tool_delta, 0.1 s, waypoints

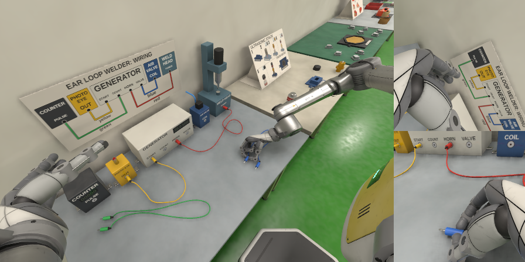R 187 696 488, -38 75 -54, -79 4 61, 0, tips 18 39 122, 19 62 123, 7 48 68, -11 45 61. L -231 229 185, 12 14 98, 90 -44 -5, 104, tips 9 10 133, 25 -112 135, 6 -113 135, -11 -113 131. Base. Camera 704, -5 71 70, 100 7 0

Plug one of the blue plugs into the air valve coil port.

R511508483502500500500t500505498i501495498m500499501r500501499 L500500500500500500500 B500499500
